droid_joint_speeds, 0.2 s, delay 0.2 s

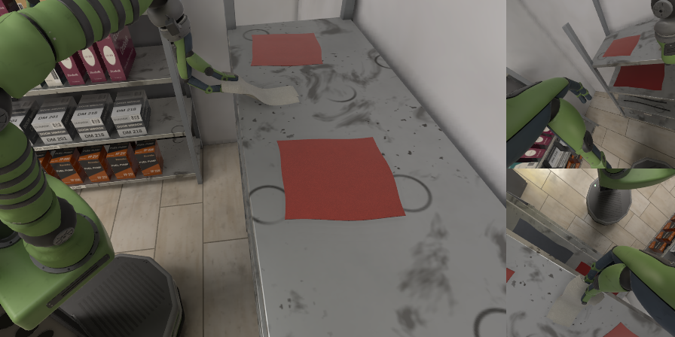R joints -3 -3 6 96 -35 79 -126, 529 -419 1360, 61 -57 -55, -40 37 -83, 2, tips 14 30 147, 23 45 144, 5 48 145. L joints -80 13 -15 77 -38 90 58, 355 -70 1487, 0 0 -100, -100 0 0, 118, tips 15 27 141, 23 -110 144, 6 -110 144. Torso joints 526. Camera 45 -899 1765, 52 45 -72, 62 -78 -4

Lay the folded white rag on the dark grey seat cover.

[0.00, -0.02, 0.01, 0.03, -0.04, -0.02, 0.02, 1.00, 0.000, 0.000, 0.000, 0.000, 0.000, 0.000, 0.000, 0.000, 0.000, 0.00, 0.00, 0.00, 0.00, 0.00, 0.00, 0.00, 0.00, 0.000, 0.000, 0.000, 0.000, 0.000, 0.000, 0.000, 0.000, 0.000, 0.000]
